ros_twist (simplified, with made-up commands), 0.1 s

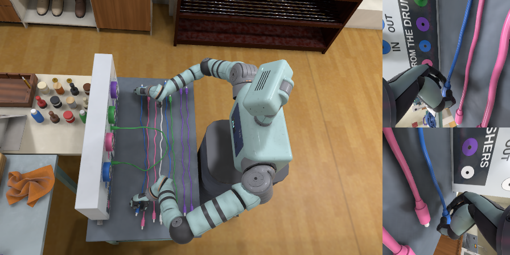R 489 -413 19, 1 -66 -75, 100 1 0, 4, tips 15 27 90, 15 50 91, 6 36 57. L 486 245 21, 14 64 -75, -97 22 1, 4, tips 14 -26 90, 16 -49 92, 6 -37 57. Base. Camera 414 456 1382, -13 -42 -90, -99 4 12

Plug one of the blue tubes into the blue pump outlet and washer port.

right_twist: {linear: {x: -0.002, y: 0.001, z: 0.012}, angular: {x: 0.00, y: 0.00, z: 0.00}}
right_gripper: {position: 0.000}
right_thumb: {thumb_x: 0.000, thumb_y: 0.000, thumb_z: 0.000}
right_index: {index_x: 0.000, index_y: 0.000, index_z: 0.000}
right_middle: {middle_x: 0.000, middle_y: 0.000, middle_z: -0.016}
left_twist: {linear: {x: -0.003, y: 0.000, z: 0.010}, angular: {x: 0.00, y: 0.00, z: 0.00}}
left_gripper: {position: 0.000}
left_thumb: {thumb_x: 0.001, thumb_y: 0.010, thumb_z: 0.000}
left_index: {index_x: 0.000, index_y: 0.000, index_z: 0.000}
left_middle: {middle_x: 0.000, middle_y: 0.000, middle_z: -0.016}
cmd_vel: {linear: {x: 0.000, y: 0.000}, angular: {z: 0.00}}
